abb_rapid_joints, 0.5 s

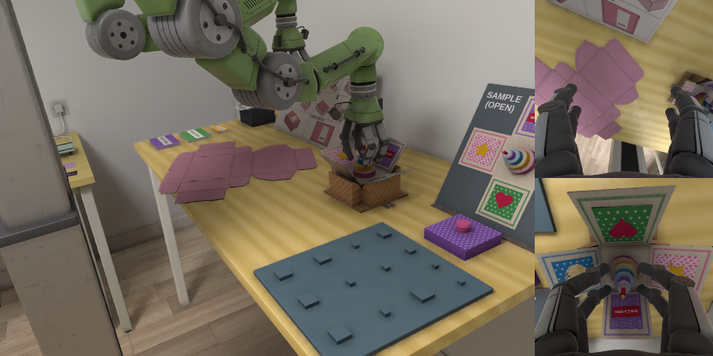R joints -18 29 9 60 138 121 68, 580 -37 102, 0 0 -100, 3 100 0, 39, tips 19 -27 146, 18 27 146, -18 27 146, -18 -27 147. L joints 9 9 67 35 125 142 -136, 576 273 249, 0 0 -100, 31 -95 0, 126, tips 18 74 147, 18 -74 147, -18 -74 147, -18 74 147. Torso joints 819. Base. Camera -49 -779 476, 40 83 -39, 87 -48 -10
T_ROB_R: MoveAbsJ [-17.9,28.8,9.4,60.0,138.5,121.0,68.2], vmax, fine, tool0;
T_ROB_R: g_MoveTo 38.5;
T_ROB_R: Set_thumb [18.9,-27.2,146.4];
T_ROB_R: Set_index [18.4,27.3,146.5];
T_ROB_R: Set_middle [-18.4,27.1,146.3];
T_ROB_R: Set_ring [-18.4,-27.2,146.6];
T_ROB_L: MoveAbsJ [8.5,8.9,66.6,34.6,124.7,141.6,-135.8], vmax, fine, tool0;
T_ROB_L: g_MoveTo 126.1;
T_ROB_L: Set_thumb [18.4,74.0,146.6];
T_ROB_L: Set_index [18.4,-74.1,146.5];
T_ROB_L: Set_middle [-18.4,-74.1,146.5];
T_ROB_L: Set_ring [-18.4,74.1,146.5];
Set_torso [819.1];
Set_base [0.0,0.0,0.0];

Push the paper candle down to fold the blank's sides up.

T_ROB_R: MoveAbsJ [-19.6,18.8,16.5,74.9,133.4,121.8,67.3], vmax, fine, tool0;
T_ROB_R: g_MoveTo 23.1;
T_ROB_R: Set_thumb [18.9,-19.5,146.3];
T_ROB_R: Set_index [18.4,18.9,146.4];
T_ROB_R: Set_middle [-18.4,19.8,146.2];
T_ROB_R: Set_ring [-18.4,-19.8,146.5];
T_ROB_L: MoveAbsJ [8.5,9.0,66.4,34.5,124.8,141.6,-135.8], vmax, fine, tool0;
